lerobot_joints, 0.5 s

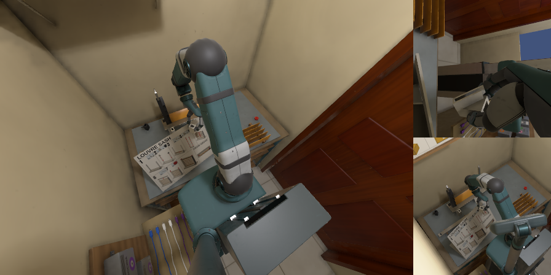R joints 3 33 102 92 133, 402 -3 1097, -29 46 -84, -84 -54 0, 27, tips 15 25 124, 24 68 125, 6 68 125. Torso joints 759. Base. Camera -1 140 1695, 45 -25 -86, -49 -87 0
{"j1.pos": 2.9, "j2.pos": 32.9, "j3.pos": 102.4, "j4.pos": 92.4, "j5.pos": 132.8, "grip.pos": 29, "thumb_x.pos": 15.4, "thumb_y.pos": 25.4, "thumb_z.pos": 124.1, "index_x.pos": 23.9, "index_y.pos": 67.8, "index_z.pos": 125.2, "middle_x.pos": 6.1, "middle_y.pos": 67.8, "middle_z.pos": 125.3, "t1.pos": 758.8, "forward.pos": 0.0, "left.pos": 0.0, "turn_left.pos": 0.0}

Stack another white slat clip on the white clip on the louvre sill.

{"j1.pos": 9.5, "j2.pos": 28.9, "j3.pos": 100.0, "j4.pos": 85.3, "j5.pos": 109.9, "grip.pos": 13, "thumb_x.pos": 16.0, "thumb_y.pos": 38.4, "thumb_z.pos": 121.1, "index_x.pos": 22.9, "index_y.pos": 61.4, "index_z.pos": 123.3, "middle_x.pos": 6.2, "middle_y.pos": 62.1, "middle_z.pos": 123.0, "t1.pos": 758.8, "forward.pos": 0.0, "left.pos": 0.0, "turn_left.pos": 0.0}
